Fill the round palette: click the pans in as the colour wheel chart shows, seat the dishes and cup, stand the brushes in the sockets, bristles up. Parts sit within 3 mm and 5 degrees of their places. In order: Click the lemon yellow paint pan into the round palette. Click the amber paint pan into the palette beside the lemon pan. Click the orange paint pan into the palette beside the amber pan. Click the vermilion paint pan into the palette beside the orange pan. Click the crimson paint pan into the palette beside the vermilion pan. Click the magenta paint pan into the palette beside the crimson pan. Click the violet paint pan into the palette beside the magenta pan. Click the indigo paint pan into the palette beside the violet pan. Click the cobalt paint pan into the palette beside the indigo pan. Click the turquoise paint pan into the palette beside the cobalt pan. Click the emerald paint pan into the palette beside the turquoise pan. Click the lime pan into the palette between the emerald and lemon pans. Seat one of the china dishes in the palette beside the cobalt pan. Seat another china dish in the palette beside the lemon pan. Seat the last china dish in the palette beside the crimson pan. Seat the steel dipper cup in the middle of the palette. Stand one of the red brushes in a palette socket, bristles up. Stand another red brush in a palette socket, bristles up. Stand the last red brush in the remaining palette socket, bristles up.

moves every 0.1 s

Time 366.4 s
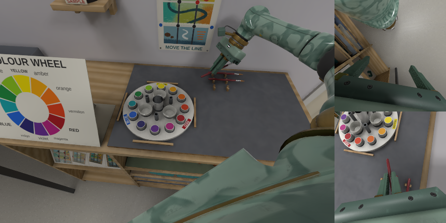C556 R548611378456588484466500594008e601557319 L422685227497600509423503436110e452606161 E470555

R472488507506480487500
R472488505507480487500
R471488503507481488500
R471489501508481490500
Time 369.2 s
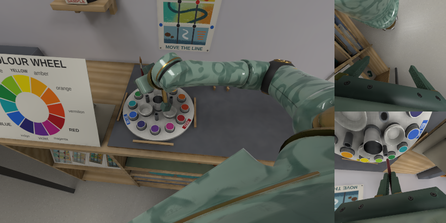C556 R480601350458571557420500440008e574573326 L422685227497600509423503436110e452606161 E470555

R501503500
hold
hold
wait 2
R500504500
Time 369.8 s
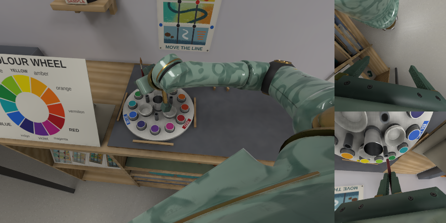C556 R480602350458571557420500440008e574573326 L422685227497600509423503436110e452606161 E470555

R501507501
R501507501
R501506500
R500505500
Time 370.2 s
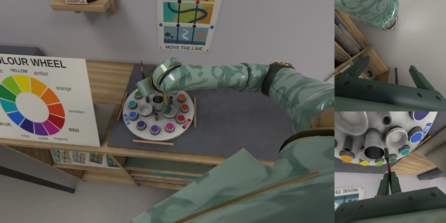C556 R480605350458571557420500440008e574575325 L422685227497600509423503436110e452606161 E470555

R500504500
R500503500
hold
hold
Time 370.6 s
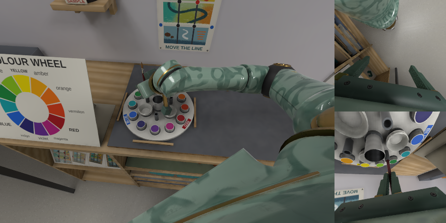C556 R480607350458571556420500440008e575575325 L422685227497600509423503436110e452606161 E470555

hold
R500506500
R499512500
R499514500
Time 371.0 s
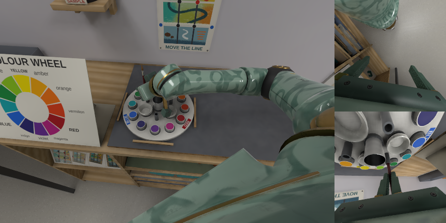C556 R480610350458571557420500440008e575576324 L422685227497600509423503436110e452606161 E470555

R500512500
R500509500
R500505500
hold
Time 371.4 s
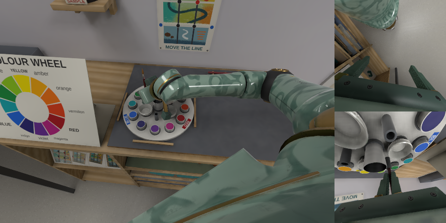C556 R480613350458571557420500440008e575578323 L422685227497600509423503436110e452606161 E470555

R500501500
hold
hold
R500500500500500500518
hold
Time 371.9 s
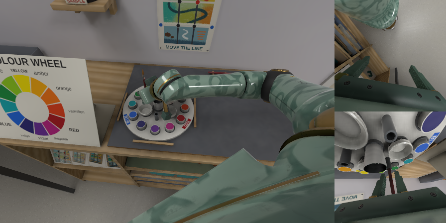C556 R480614350458571557420500440026e575578323 L422685227497600509423503436110e452606161 E470555

hold
hold
hold
hold
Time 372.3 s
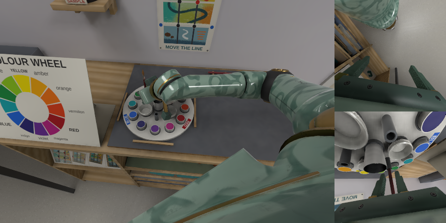C556 R480614350458571557420500440026e575578323 L422685227497600509423503436110e452606161 E470555

R505491493
R512483487499502499500
R524482492494511496500e504489505
R533486502488520493500e500486508
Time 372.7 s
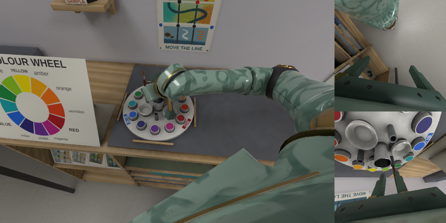C556 R488608347467576556413499450026e577575324 L422685227497600509423503436110e452606161 E470555

R537491511484525492500e499485509
R538495517483527493503e500483509
R537497519482527494500
R537498520481528496500
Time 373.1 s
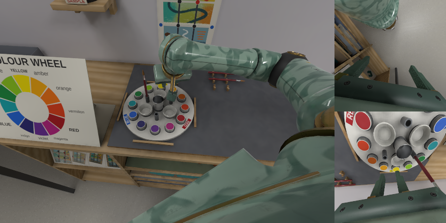C556 R504605354494591541401499489029e578568327 L422685227497600509423503436110e452606161 E470555

R535499520480528498500
R534499519480528500500
R533499519481528503500
R532499519482528505500
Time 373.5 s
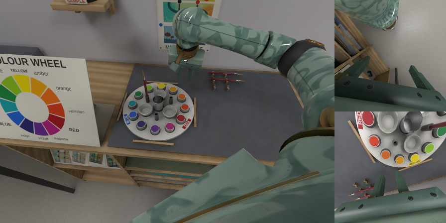C556 R519605362503599512405499532029e583561328 L422685227497600509423503436110e452606161 E470555

R532499518483527507500
R531500517484527508500
R530500517485527510500
R530500517486527512500
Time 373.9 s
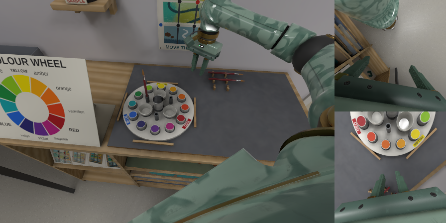C556 R533605370489599489427499568029e589557326 L422685227497600509423503436110e452606161 E470555

R531501516487527514500
R531502516489527515500
R531503514491527515500
R532503512492527517500
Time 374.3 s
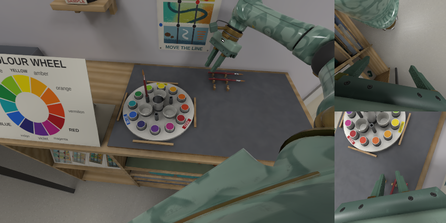C556 R547606377460590484462500592029e598555321 L422685227497600509423503436110e452606161 E470555

R533504510494527518500
R532507508496527518500
R528513505498526518500
R524518503499524516500
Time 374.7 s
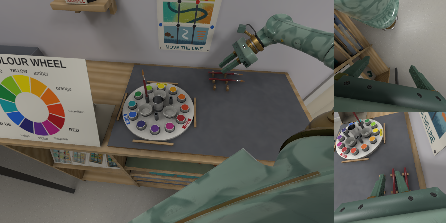C556 R560611380433574501502500600029e609553312 L422685227497600509423503436110e452606161 E470555

R514520501500514509500
R505518500500505503500
R500514499 L500500500
R499508499
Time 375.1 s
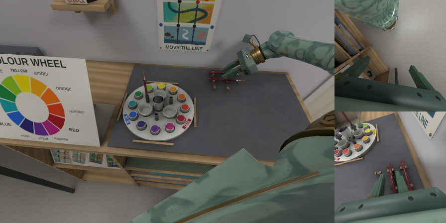C556 R563618380429570507510500599029e611554309 L422685227497600509423503436110e452606161 E470555

hold
hold
R500500500
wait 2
R499506500
